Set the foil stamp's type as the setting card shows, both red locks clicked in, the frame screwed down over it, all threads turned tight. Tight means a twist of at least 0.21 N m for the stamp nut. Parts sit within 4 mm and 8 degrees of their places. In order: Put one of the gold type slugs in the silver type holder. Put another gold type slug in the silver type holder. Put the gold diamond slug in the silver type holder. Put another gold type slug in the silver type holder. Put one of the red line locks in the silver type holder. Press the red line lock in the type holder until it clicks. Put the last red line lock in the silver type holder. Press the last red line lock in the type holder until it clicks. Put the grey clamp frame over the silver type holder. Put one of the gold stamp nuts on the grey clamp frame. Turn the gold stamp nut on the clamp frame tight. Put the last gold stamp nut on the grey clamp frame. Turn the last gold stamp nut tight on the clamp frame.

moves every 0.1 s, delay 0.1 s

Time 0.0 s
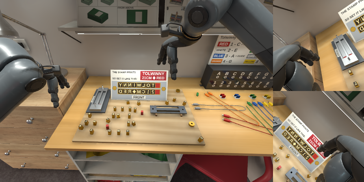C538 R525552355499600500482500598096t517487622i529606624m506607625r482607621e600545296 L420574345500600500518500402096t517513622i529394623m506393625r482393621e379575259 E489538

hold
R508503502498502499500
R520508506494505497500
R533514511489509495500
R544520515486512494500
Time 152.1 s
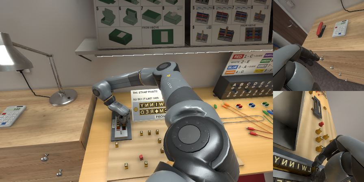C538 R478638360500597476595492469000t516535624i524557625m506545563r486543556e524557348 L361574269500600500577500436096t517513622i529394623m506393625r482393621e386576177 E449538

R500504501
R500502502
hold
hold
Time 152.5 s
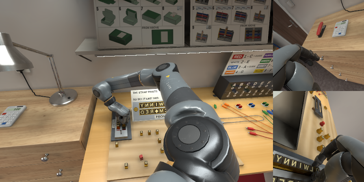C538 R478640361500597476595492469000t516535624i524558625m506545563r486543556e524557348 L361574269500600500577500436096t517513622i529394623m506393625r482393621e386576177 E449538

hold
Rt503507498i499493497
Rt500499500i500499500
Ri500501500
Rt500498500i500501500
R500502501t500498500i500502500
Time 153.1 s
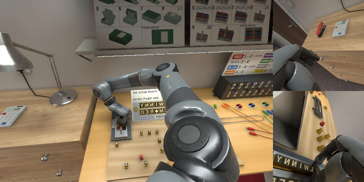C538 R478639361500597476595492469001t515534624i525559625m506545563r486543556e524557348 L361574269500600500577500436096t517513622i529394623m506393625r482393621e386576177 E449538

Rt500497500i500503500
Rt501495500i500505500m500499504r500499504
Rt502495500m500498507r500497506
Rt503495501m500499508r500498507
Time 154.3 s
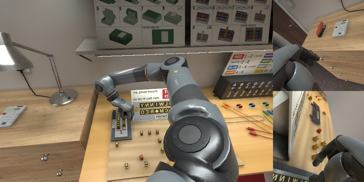C538 R485630361501597478596493473009t517528624i525563625m506544574r487540566e533551348 L362574269500600500577500436096t517513622i529394623m506393625r482393621e386576177 E449538

R554495504502492500500
R554497503502492500500
R554497503503492500500
R555497503503493500500
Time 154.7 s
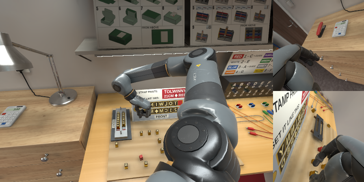C538 R508628363502598482599495484007t517530624i525563625m506544574r487540566e551541342 L361574269500600500577500436096t517513622i529394623m506393625r482393621e386576177 E449538

R555498503502493500500
R555499503502492500500
R554499504503492501500
R554499504503493501500
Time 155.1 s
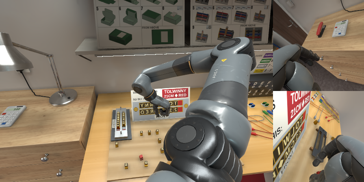C538 R533627365504599487600496496007t517530624i525563625m506544574r487540566e565531331 L361574269500600500577500436096t517513622i529394623m506393625r482393621e386576177 E449538

R554500503503493501500
R554501503503492501500e517483471
R554501503502492501500
R554501503502492501500
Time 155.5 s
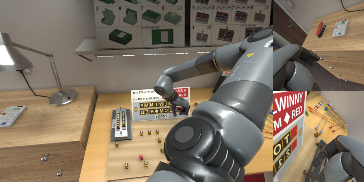C538 R557627366504600492600497508007t517530624i525563625m506544574r487540566e574522318 L361574269500600500577500436096t517513622i529394623m506393625r482393621e386576177 E449538

R555502503503493501500
R555504504503493501500
R555505504503492501500e505493484
R553508503503492502500e505497488
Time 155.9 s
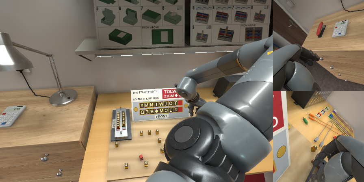C538 R581627368503600495598498519007t517530624i525563625m506544574r487540566e577515309 L361574269500600500577500436096t517513622i529394623m506393625r482393621e386576177 E449538

R552512503503492502500e503501496
R545516503502493501500e501504504
R530519502502495501500e499508510
R515515501502497500500e499507509
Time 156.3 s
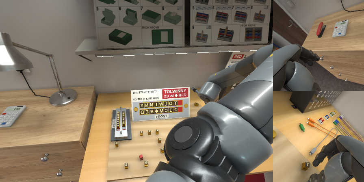C538 R604632369501600499595499531007t517530624i525563625m506544574r487540566e578516307 L361574269500600500577500436096t517513622i529394623m506393625r482393621e386576177 E449538

R504507500
R500501500
hold
hold
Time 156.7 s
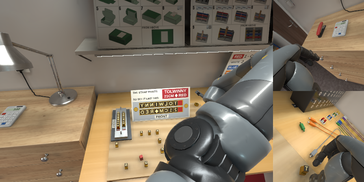C538 R608636369501600501594499534007t517530624i525563625m506544574r487540566e578517309 L361574269500600500577500436096t517513622i529394623m506393625r482393621e386576177 E449538

R499504506t500498500i500502500
R499508510
R499511508
R499511505
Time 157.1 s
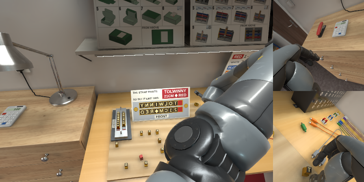C538 R607638371501600501594499533008t517529624i525564625m506544574r487540566e577519311 L361574269500600500577500436096t517513622i529394623m506393625r482393621e386576177 E449538

R500509502
R501506500
R500503499
hold
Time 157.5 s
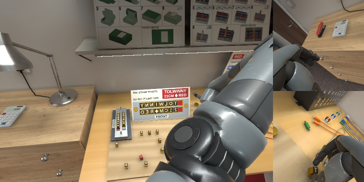C538 R607642373501600501594499533009t517528624i525565625m506544574r487540566e576522315 L361574269500600500577500436096t517513622i529394623m506393625r482393621e386576177 E449538

hold
Rt500506500i500494500
hold
Rt500506500i500493500
Rt500506500i500493500
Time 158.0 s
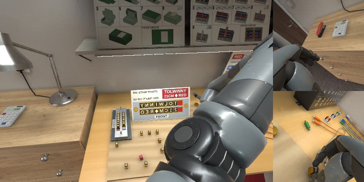C538 R607642373501600501594499533004t517532624i525561625m506544574r487540566e576522315 L361574269500600500577500436096t517513622i529394623m506393625r482393621e386576177 E449538

Rt500503499i500496499
Rt501507497i500492496m500500499r500500499
Rt501512495i499488494m500500497r500500497
Rt502514495i499487494
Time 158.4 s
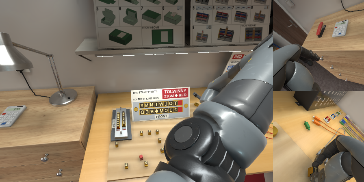C538 R607642373501600501594499533001t516534624i524558625m506544574r487540566e576522315 L361574269500600500577500436096t517513622i529394623m506393625r482393621e386576177 E449538

R500492500m500500497r500500497
R500478500m500500497r500500497
R494471498500501501500m500500497
R483474497500503501500m500500497r500500497
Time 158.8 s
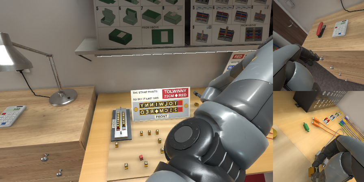C538 R607638372501600501594499533000t515535623i524558624m506544570r487540562e577519311 L361574269500600500577500436096t517513622i529394623m506393625r482393621e386576177 E449538

R468481495500506500500e503493487
R453486494500508500500t505512497i499488496m500500497r500501497
R443490494499508500500
R441493493499508500500
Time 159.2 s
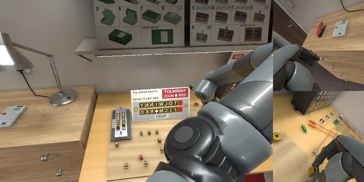C538 R594629371500600501597499526000t515535623i524557624m506544567r487541559e578515306 L361574269500600500577500436096t517513622i529394623m506393625r482393621e386576177 E449538

R440496492500508500500t504513496m500501498r500501498
R441497491500508500500
R441498491499509500500
R441499492499509501500
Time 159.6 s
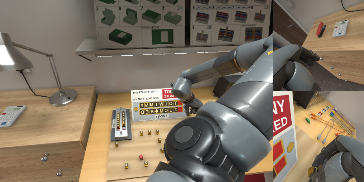C538 R568627367501600501599499514000t516535623i524558625m506545564r487542557e576517311 L361574269500600500577500436096t517513622i529394623m506393625r482393621e386576177 E449538

R440500492500508501500
R440501492500508500500
R441500492499508500500
R441500492499508500500
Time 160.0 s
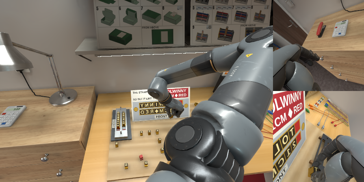C538 R542627364500600500600500500000t516535623i524558625m506545564r486542556e571524323 L361574269500600500577500436096t517513622i529394623m506393625r482393621e386576177 E449538

R442501491500508500500
R442501491500508500500
R441501492500508500500e463522527
R441501492500508501500
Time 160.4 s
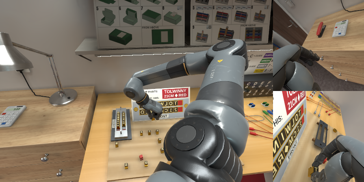C538 R516627360500600499599500487000t516535623i524558625m506545564r486542556e559535336 L361574269500600500577500436096t517513622i529394623m506393625r482393621e386576177 E449538

R441502492500508501500
R442504491500509500500
R449504492500508500500
R461505494500505501500
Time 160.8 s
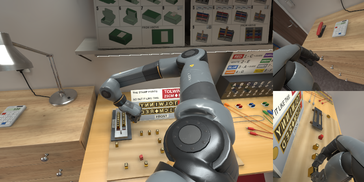C538 R490628357500600499597500474000t516535623i524558625m506545564r486542556e540545346 L361574269500600500577500436096t517513622i529394623m506393625r482393621e386575177 E449538

R477510497500503501500
R491518498
R499518499
R501509500t505513496i499487495m500500499r500501500
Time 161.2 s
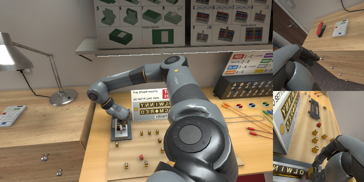C538 R478633355500600499595500469000t516535623i524558625m506545564r486542556e530551348 L362574269500600500577500436096t517513622i529394623m506393625r482393621e386575177 E449538

hold
hold
hold
R500500501
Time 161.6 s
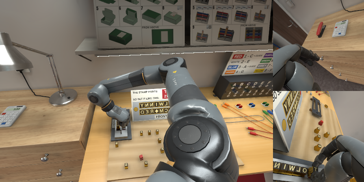C538 R478636355499600499595500469000t517535623i524558625m506545563r486543556e529552348 L361574269500600500577500436096t517513622i529394623m506393625r482393621e386576177 E449538

R500502503501499500500
R500504503
R500506501
R500506499
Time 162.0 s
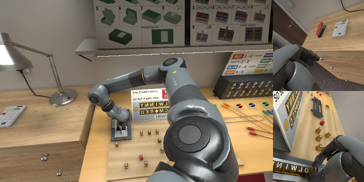C538 R478637356499600500595500470000t517535623i524558625m506545563r486543556e529553348 L361574269500600500577500436096t517513622i529394623m506393625r482393621e386576177 E449538

R500506499
R500504501
R499502502
R499500502
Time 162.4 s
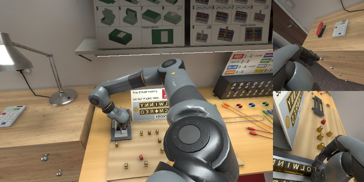C538 R478639356500600500595500470000t517535623i524558625m506545563r486543556e528554348 L361574269500600500577500436096t517513622i529394623m506393625r482393621e386576177 E449538

hold
hold
hold
Rt502507498i499493498
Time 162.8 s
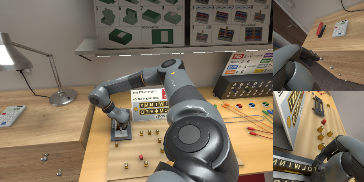C538 R478639356500600500595500470000t517535623i524558625m506545563r486543556e528554348 L361574269500600500577500436096t517513622i529394623m506393625r482393621e386576177 E449538

Rt500499500i500499500
Ri500501500
R500500500t500498500i500501500
Rt500498500i500502500
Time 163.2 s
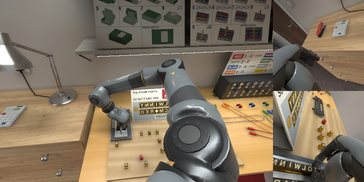C538 R478639356499600500595500470002t516533624i525560625m506545563r486543556e528554348 L361574269500600500577500436096t517513622i529394623m506393625r482393621e386576177 E449538

Rt500497500i500502500
Rt500496500i500503499
Ri500502499
Rt500496500
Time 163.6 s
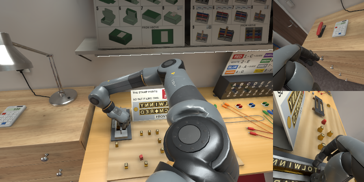C538 R478639357499600500595500470005t517532623i525562625m506545563r486543556e528554348 L361574269500600500577500436096t517513622i529394623m506393625r482393621e386576177 E449538

hold
R500494500
R499483500
R507479499500506500500t500499500
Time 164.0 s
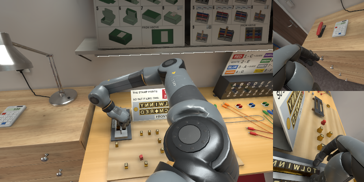C538 R478637357499600500595501470008t517529623i525563625m506545563r486543556e529553348 L361574269500600500577500436096t517513622i529394623m506393625r482393621e386576177 E449538

R521484497500515500500t500501500m500499505r500498504
R536490495499526500500m500498507r500499505
R549494494499535500500m500499509r500499505
R557497493499539500500r500499505
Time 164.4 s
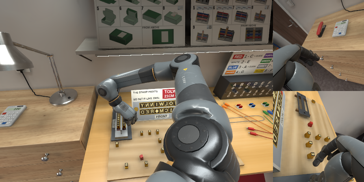C538 R489631355499600500583501444007t517529623i525563625m506543569r487542560e539549346 L362574269500600500577500436096t517513622i529394623m506393625r482393621e386576177 E449538

R559499493500541500500m500501504r500499505
R558500492500541500500m500501502r500499504
R558501492499541501500m500500502
R558505493499541501500m500500501
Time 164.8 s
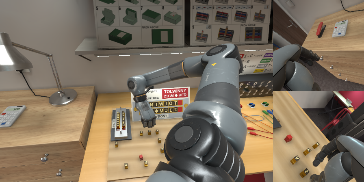C538 R514630352499600501536501407007t517530623i525563625m506544574r487541566e560538336 L361574269500600500577500436096t517513622i529394623m506393625r482393621e386576177 E449538

R557509493500541500500r500500501 L500500499
R548514495500537500500
R532518497500528500500
R518516498500517500500
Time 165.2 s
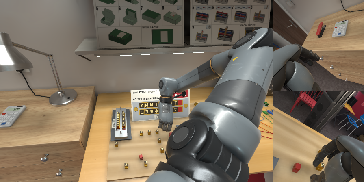C538 R537635350500600502479502402007t517530623i525563625m506544575r487540567e570525324 L361574269500600500577500436096t517513622i529394623m506393625r482393621e386576177 E449538

R507508499500507500500
R501502500500502500500
hold
L500500500
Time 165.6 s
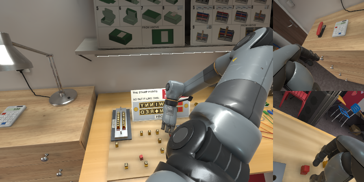C538 R540638349500600502469502405007t517530623i525563625m506544575r487540567e571525323 L362574269500600500577500436096t517513622i529394623m506393625r482393621e386576177 E449538

R503501498t500498500i500502500
R506505496
R507509495
R505511496
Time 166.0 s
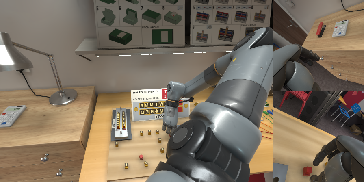C538 R542639348501600502469502405010t516528623i525564625m506544575r487540567e571525323 L361574269500600500577500436096t517513622i529394623m506393625r482393621e386576177 E449538

R503510498
R501508500
R500504500
hold
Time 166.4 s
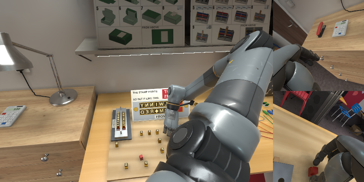C538 R543643348501600502469502405010t516528623i525565625m506544575r487540567e570527325 L361574269500600500577500436096t517513622i529394623m506393625r482393621e386576177 E449538

R500500500
R500500500
hold
Rt501505500i500496500
hold
Rt500504500
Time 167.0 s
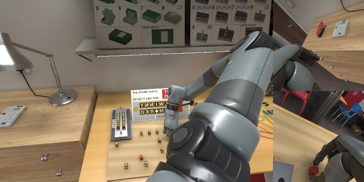C538 R543644348501600502469502405009t517528623i525564625m506544575r487540567e570527325 L361574269500600500577500436096t517513622i529394623m506393625r482393621e386576177 E449538

Rt500503500i500496500
Rt500503500i500496500
Rt500503500i500496500
Rt500501500i500499500
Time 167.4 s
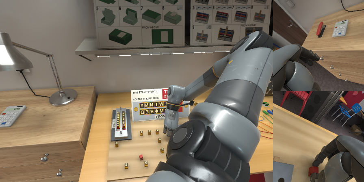C538 R543644348501600502469502405002t517533623i525560625m506544575r487540567e570527325 L361574269500600500577500436096t517513622i529394623m506393625r482393621e386576177 E449538

Rt501506498i500494497m500500498r500500498
Rt501511497i499489496m500500497r500500497
Rt501512496i499488495m500500497
R500492500m500500497r500500497
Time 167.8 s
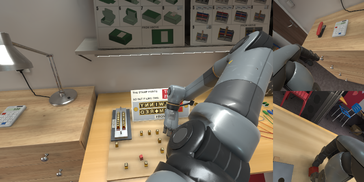C538 R543644348501600502469502405000t516534623i524558624m506544572r487541565e570527325 L361574269500600500577500436096t517513622i529394623m506393625r482393621e386576177 E449538

R500478500t502512497i499488496m500500497r500500497e506489489
R495471500500495500500m500500497
R486473500500487500500t503511497m500500497r500500497
R473478501500479500500
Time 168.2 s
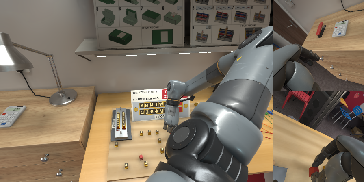C538 R541635348500600502474502403000t515535623i524558625m506544569r487541562e572524322 L361574269500600500577500436096t517513622i529394623m506393625r482393621e386576177 E449538

R457483503499471500500m500500497r500500497
R448489504499467500500
R444494504500466499500m500500497r500501498
R444497503500466499500
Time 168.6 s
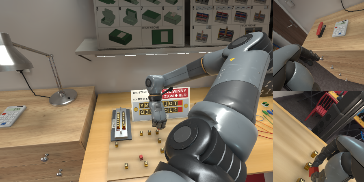C538 R522628349499600501518501402000t515535623i524558625m506544566r487541558e568528327 L361574269500600500577500436096t517513622i529394623m506393625r482393621e386576177 E449538

R444498503500467500500
R444499503500467500500t504512496m500501499r500501499
R444500503501466500500
R444502503501466500500e448523520
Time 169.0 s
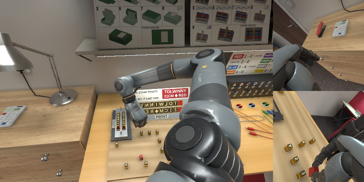C538 R497628350499600500564500423000t516535623i524558625m506544564r487542557e553542341 L361574269500600500577500436096t517513622i529394623m506393625r482393621e386576177 E449538

R444503502500467500500
R451504502500470500500
R464506501501477500500
R479512500501486500500
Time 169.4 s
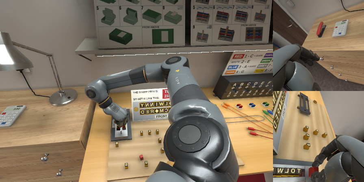C538 R474629351499600499592500461000t516535623i524558625m506545564r486542557e531551348 L362574269500600500577500436096t517513622i529394623m506393625r482393621e386575177 E449538

R493520500501494500500
R500519501
R501509500500500501500
R500502500
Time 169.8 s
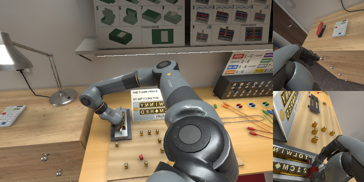C538 R471636351500600500595500469000t516535623i524558625m506545564r486542557e523555348 L361574269500600500577500436096t517513622i529394623m506393625r482393621e386575177 E449538

hold
hold
R501500501500501500500
R501500503500502500500
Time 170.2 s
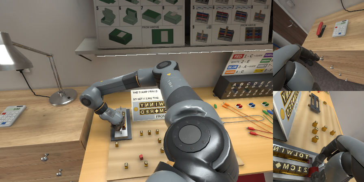C538 R471636351499600500595501469000t516535623i524558625m506545564r486542557e524555348 L361574269500600500577500436096t517513622i529394623m506393625r482393621e386575177 E449538

R501500502500502500500
R500501500
R500504500
R500506500
